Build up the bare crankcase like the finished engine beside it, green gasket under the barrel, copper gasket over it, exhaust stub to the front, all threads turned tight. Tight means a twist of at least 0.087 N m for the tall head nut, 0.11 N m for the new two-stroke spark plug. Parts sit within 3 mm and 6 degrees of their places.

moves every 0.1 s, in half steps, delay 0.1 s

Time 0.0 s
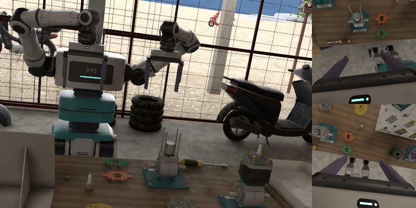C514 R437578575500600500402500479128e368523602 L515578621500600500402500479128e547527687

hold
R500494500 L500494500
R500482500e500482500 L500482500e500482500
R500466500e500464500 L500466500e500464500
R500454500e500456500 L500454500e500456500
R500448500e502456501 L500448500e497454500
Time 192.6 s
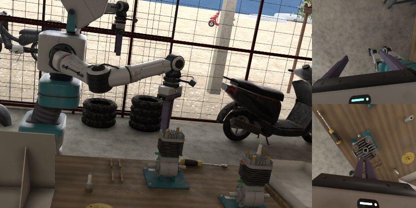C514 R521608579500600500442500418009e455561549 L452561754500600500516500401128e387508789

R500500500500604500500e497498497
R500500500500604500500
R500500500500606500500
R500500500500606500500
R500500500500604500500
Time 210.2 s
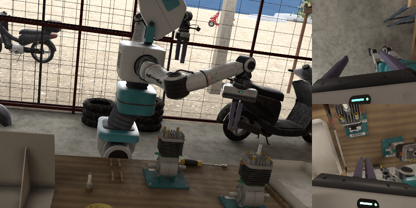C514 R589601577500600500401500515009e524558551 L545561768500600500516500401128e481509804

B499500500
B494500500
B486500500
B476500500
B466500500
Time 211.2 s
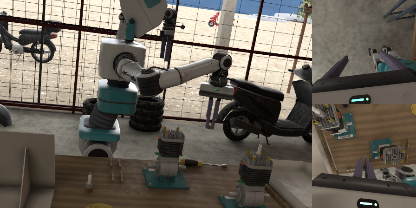C514 R562601573500600500401500515009e496558546 L518561764500600500516500401128e454509799

B434500500
B434500501
B436500501
B439500500
B443500500
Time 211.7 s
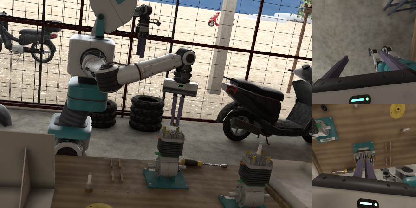C514 R526601568500600500401500515009e461558541 L482561758500600500516500401128e417509794

B449500500
B456500500
B465500500
B474500500
B483500500
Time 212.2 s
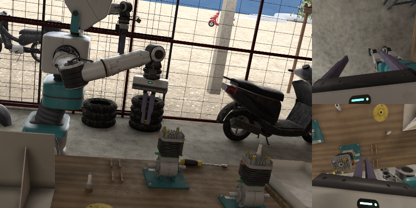C514 R499601563500600500401500515009e434558536 L455561754500600500516500401128e391509789

hold
hold
hold
hold
hold
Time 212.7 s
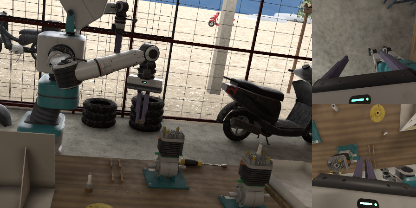C514 R496601563500600500401500515009e430558536 L452561753500600500516500401128e387509789

hold
hold
R519500503500492500500
R540500505500482500500
R560500509500472500500
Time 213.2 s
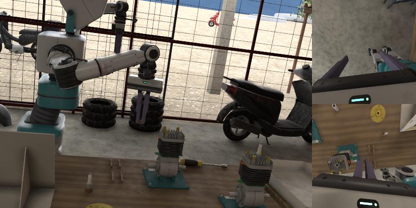C514 R497601563500600500401500512009e431558536 L451561753500600500516500401128e387509789

R573500512498462499500
R581500513498456499500
R582502511498456499500
R582502511498456499500
R581504513498456499500e559482547
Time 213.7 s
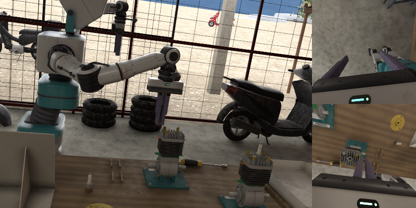C514 R517601566499600500403499477009e450561546 L451561753500600500516500401128e387509789

R575504511500456497500e551476545 Le500498503
R564506507500460497500
R547512506500470497500
R531514503498482499500
R516516500498492499500
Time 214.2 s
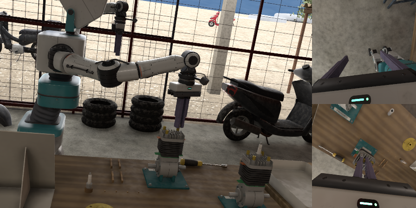C514 R535602569499600500418500443009e464557559 L451561753500600500516500401128e387509789

R506514500
R500510500
hold
R500500500
hold
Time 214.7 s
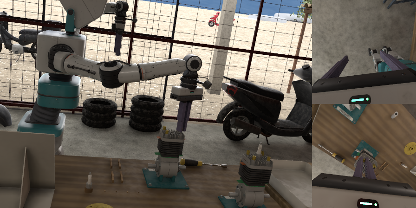C514 R537606569500600500420500440009e465558560 L451561753500600500516500401128e387509789

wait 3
R500502500
R500506500
R500510500
R500510500
R500510500
R500508500
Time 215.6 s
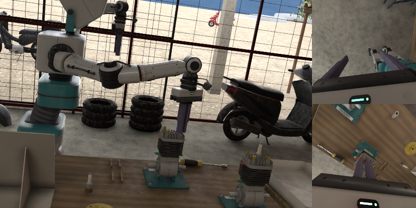C514 R537607569500600500420500440009e465558560 L451561753500600500516500401128e387509789

hold
R500500500
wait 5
R500500500500544500500
R500500500500590500500
R502500501500606500500
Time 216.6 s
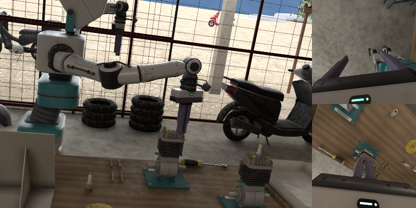C514 R537608569500600500413500451009e465559560 L451561753500600500516500401128e387509789

R502500501500606500500
R502500501500606500500
R502500501500606500500
R502500501500606500500
R502500501501606498500
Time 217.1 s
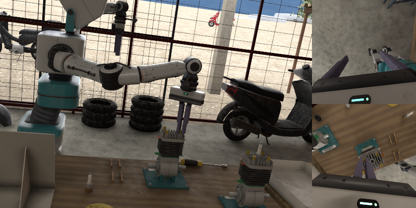C514 R537608569499600500413500549009e465560561 L451561753500600500516500401128e387509789

R502500501500606497500
R502500501498606499500
R502500501500606500500
R502500501500606500500
R502500501500606500500
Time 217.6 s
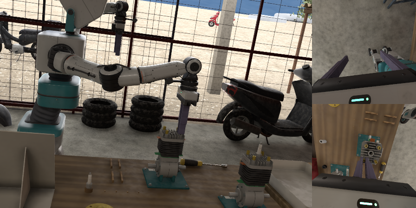C514 R537608569499600500495500600009e465561561 L451561753500600500516500401128e387509789

R503500500500606500500
R503500500498606499500
R503500500498606499500
R503500500500606500500
R501500498500606500500
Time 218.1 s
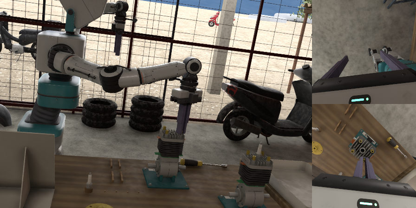C514 R537608569500600500582500557009e466562561 L451561753500600500516500401128e387509789

R501500498498606499500
R501500498498608499500
R500500500500608500500
R500500500500606500500
R500500500500606500500
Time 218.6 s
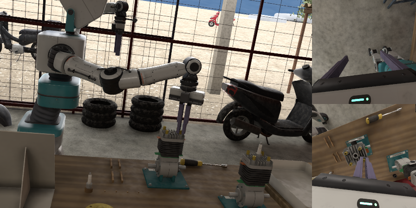C514 R537608569500600500591500459009e466563562 L451561753500600500516500401128e387509789

R500500500500598500510
R500500500500560500508
R500500500500522500500
hold
R500500500500492500500
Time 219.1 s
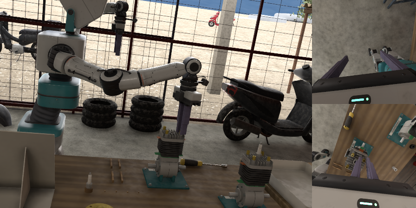C514 R537608569500600500545500411019e466565562 L451561753500600500516500401128e387509789

R500500500500454500500
R500500500500416500500
R500500500500398500500
R498500499500394500500
R500500500500394500500
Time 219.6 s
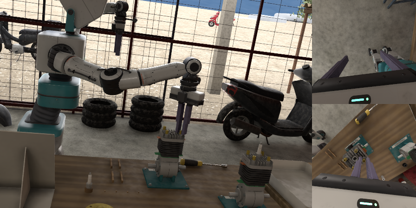C514 R537608569500600500584500446017e466564562 L451561753500600500516500401128e387509789

R500500500500396500500
R500500500500396500500
R500500500500396500500
R500500500500396500500
R500500500500394500500
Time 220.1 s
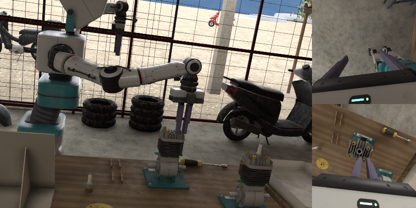C514 R537608569500600500591500542017e466562561 L451561753500600500516500401128e387509789

R500498500500394500500
R500500500500396500500
R500500500501396498500
R501500498501396498500
R501500498500394500500
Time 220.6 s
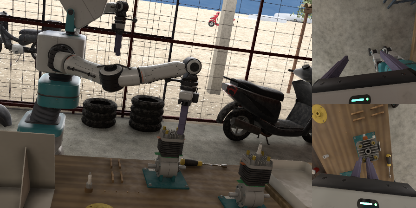C514 R537608569500600500513500599017e465561560 L451561753500600500516500401128e387509789

R500500500500394500500
R500500503500396500500
R500500500500396500500
R500500500500396500500
R500500500500396500500
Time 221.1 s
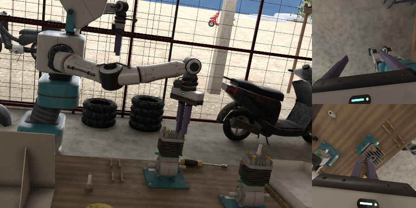C514 R537608569500600500423500564017e465560560 L451561753500600500516500401128e387509789

R500500500500394500500
R500500500500394500500
R500500500500396500500
R500500500500396500500
R500500500500396500500
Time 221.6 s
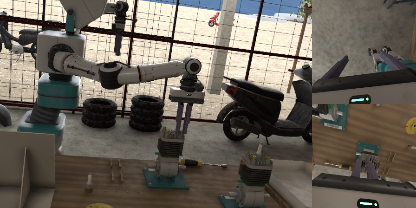C514 R537608569500600500405500469017e464559560 L451561753500600500516500401128e387509789

R500500500499402502483
R500500500499438502500
R500500500500476500500
hold
hold
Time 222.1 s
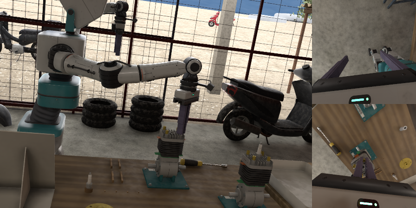C514 R537608569500600500446500416009e465558560 L451561753500600500516500401128e387509789

hold
hold
R500500500500546500500
R500500500500590500500
R500500500500604500500
R500500500500604500500
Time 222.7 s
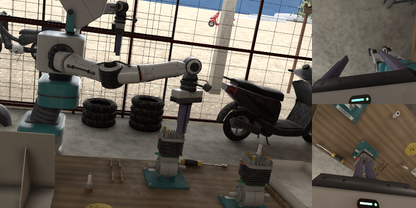C514 R537608569500600500415500447009e465558560 L451561753500600500516500401128e387509789

R502500501500604500500
R502500501500606500500
R502500501500606500500
R500500500500604500500
R500500500500604500500
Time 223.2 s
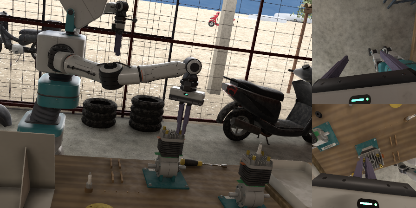C514 R537608569500600500410500543009e465559560 L451561753500600500516500401128e387509789

R502500501500606500500
R502500501498606499500
R502500501498604499500
R502500501500604500500
R502500501500606500500
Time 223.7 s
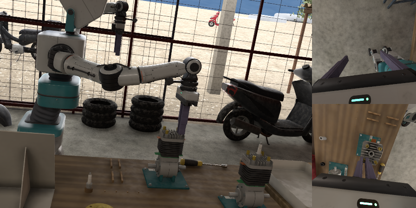C514 R537608569500600500488500599009e465560560 L451561753500600500516500401128e387509789

R502500501500606500500
R502500501500604500500
R502500501500604500500
R500500500500606500500
R500500500500606500500
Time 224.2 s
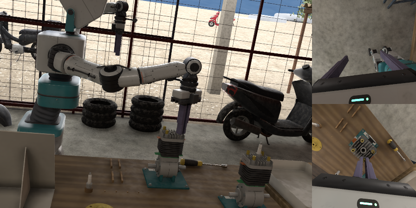C514 R537608569500600500578500563009e465561561 L451561753500600500516500401128e387509789

R500500500500604500500
R500500500500604500500
R500500500500606500500e503514505
R500500500499606502500
R500500500499604502500
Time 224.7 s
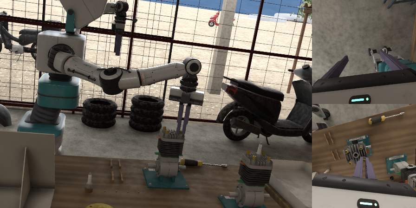C514 R537608569500600500595500468009e466563561 L451561753500600500516500401128e387509789

R500500500500604500500
R500500500500598500510
R500500500500562500508
hold
hold
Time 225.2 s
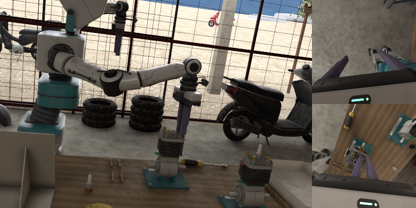C514 R537608569500600500545500411019e466565562 L451561753500600500516500401128e387509789

R500500500500492500500
R500500500500456500500
R500498500500416500500
R500498500500398500500
R500500500500396500500
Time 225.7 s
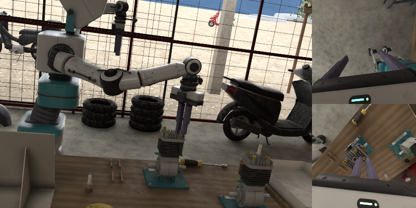C514 R537608569500600500578500438017e466564562 L451561753500600500516500401128e387509789

R500502500500396500500
R500500500500394500500
R500500500500394500500
R500500500500396500500
R500500500500396500500
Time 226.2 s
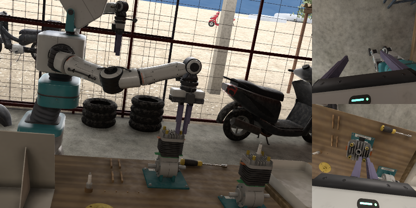C514 R537608569500600500594500533017e466563561 L451561753500600500516500401128e387509789

R500500500501394498500
R500500500500394500500
R501498498500396500500
R502500501500396500500
R500500500500396500500
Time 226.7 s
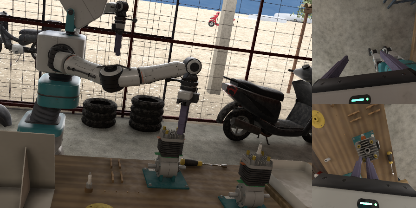C514 R537608569500600500523500597017e465561561 L451561753500600500516500401128e387509789

R500500500500396500500
R500500500500396500500
R500500500500394500500
R500500500500394500500
R500500500502396501500
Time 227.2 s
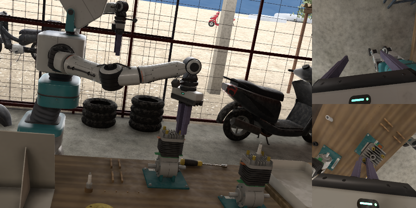C514 R537608569500600500430500571017e465560560 L451561753500600500516500401128e387509789

R500500500502396501500
R500500500500394500500
R500500500500394500500
R500500500500396500500
R500500500500396500500
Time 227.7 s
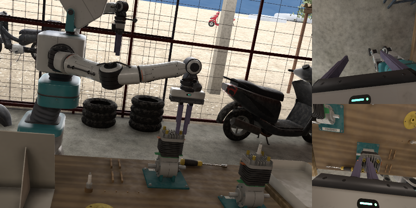C514 R537608569500600500402500479017e465559560 L451561753500600500516500401128e387509789

R500500500500396500500
R500500500500402500483
R500500500500438500500
R500500500500476500500
hold
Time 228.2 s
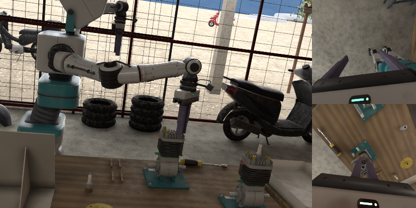C514 R537608569500600500445500417017e465558560 L451561753500600500516500401128e387509789

hold
hold
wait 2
R500500500500546500500
R500500500500590500500
R500500500500604500500
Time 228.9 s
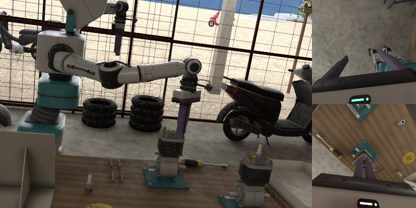C514 R537608569500600500427500432009e465558560 L451561753500600500516500401128e387509789

R502500501500604500500
R502500501500604500500
R502500501500604500500
R502500501500606500500
R502500501500606500500
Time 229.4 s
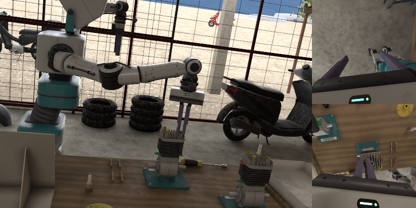C514 R537608569500600500403500524009e465559560 L451561753500600500516500401128e387509789

R502500501500604500500
R502500501500604500500
R502500501498606499500
R502500501498606499500
R502500501501604498500
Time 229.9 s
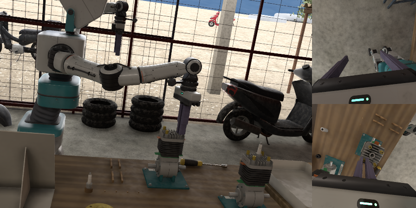C514 R537608569499600500469500595009e465560561 L451561753500600500516500401128e387509789

R502500501501604498500
R502500501500606500500
R502500501500606500500
R502500501498604499500
R502500501498604499500
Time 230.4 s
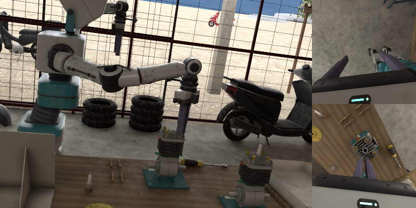C514 R537608569500600500564500577009e465561561 L451561753500600500516500401128e387509789

R500500500500606500500
R500500500500606500500
R500500500500604500500
R500500500500604500500
R500500500500606500500
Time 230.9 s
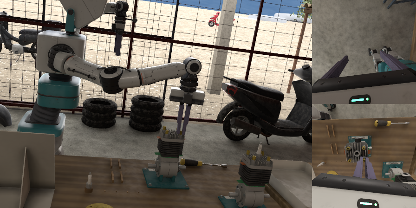C514 R537608569500600500599500488009e466563561 L451561753500600500516500401128e387509789

R500500500500606500500
R500500500500604500500
R500500500500598500510
R500500500500560500508
R500500500500520500500
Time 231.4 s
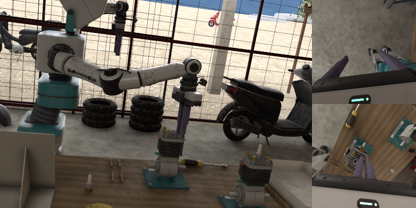C514 R537608569500600500549500413009e466564562 L451561753500600500516500401128e387509789

hold
R500500500500492500500
R500500500500456500500
R500500500500416500500
R500500500500398500500
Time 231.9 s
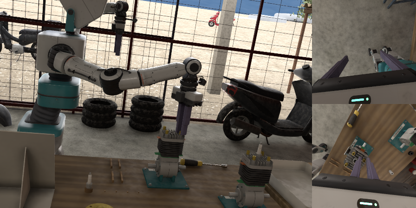C514 R537608569500600500565500424019e466564562 L451561753500600500516500401128e387509789

R500500500500396500500
R500500500500396500500
R501500498500394500500
R500500500500394500500
R500500500500396500500
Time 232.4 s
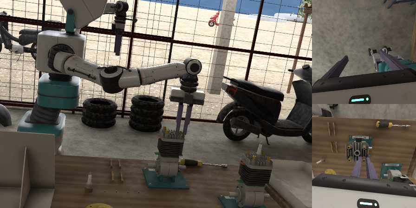C514 R537608569499600500599500514017e466562561 L451561753500600500516500401128e387509789

R500500500500396500500
R500498500501396498500
R500500500501394498500
R500500500500394500500
R500500500500396500500
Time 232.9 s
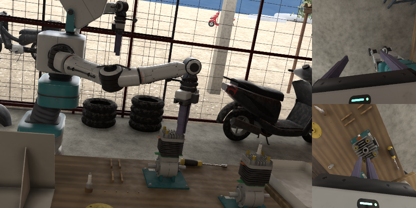C514 R537608569500600500541500591017e465561561 L451561753500600500516500401128e387509789

R500500500500396500500
R500500500500396500500
R500500500500394500500
R500500500500394500500
R500500500500396500500
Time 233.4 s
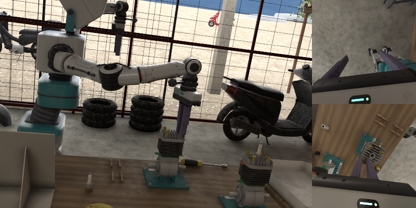C514 R537608569500600500445500584017e465560560 L451561753500600500516500401128e387509789

R500500500500396500500
R500500500500396500500
R500500500500396500500
R500500500500394500500
R500500500500394500500
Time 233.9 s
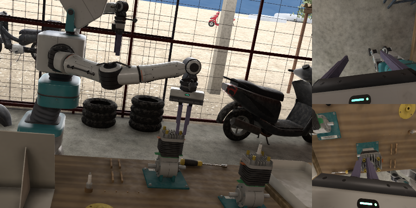C514 R537609569500600500400500499017e464559560 L451561753500600500516500401128e387509789

R500500500502396501500
R500500500502396501500
R500500500500402500483
R500500500498438499500
R500500500500478500500
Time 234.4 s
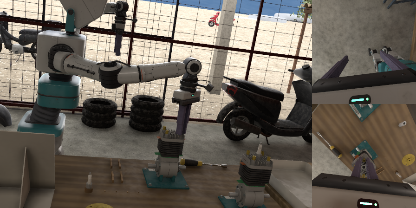C514 R537609569500600500442500419016e464558560 L451561753500600500516500401128e387509789

R500500500500496500500
hold
hold
hold
hold
R500500500500544500500
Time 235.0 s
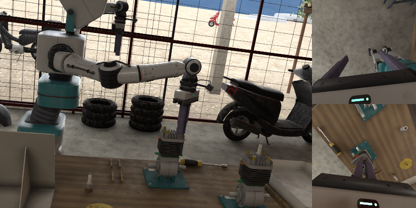C514 R537608569500600500445500416009e464558559 L451561753500600500516500401128e387509789

R500500500500590500500
R500500500500604500500
R502500501500604500500
R502500501500604500500
R500500500500604500500
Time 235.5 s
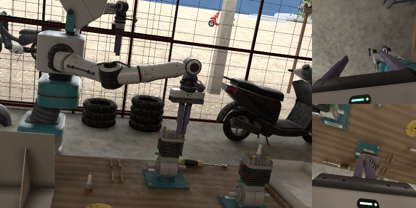C514 R537609569500600500401500484009e465559560 L451561753500600500516500401128e387509789

R500500500500604500500
R500500500500606500500
R502500501500606500500
R502500501500604500500
R500500500500604500500
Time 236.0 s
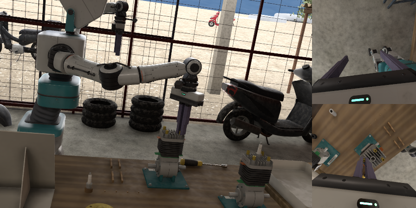C514 R537609569500600500434500575009e465559560 L451561753500600500516500401128e387509789

R500500500498606499500
R500500500498606499500
R500500500500604500500
R502500501500604500500
R502500501500606500500
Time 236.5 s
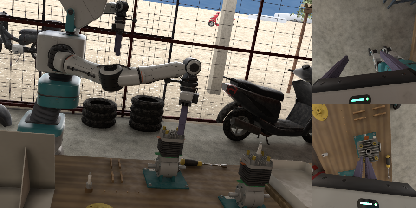C514 R537609569500600500528500596009e465561560 L451561753500600500516500401128e387509789

R500500500500606500500
R500500500500604500500
R500500500500604500500
R500500500500606500500
R500500500500606500500e503514505
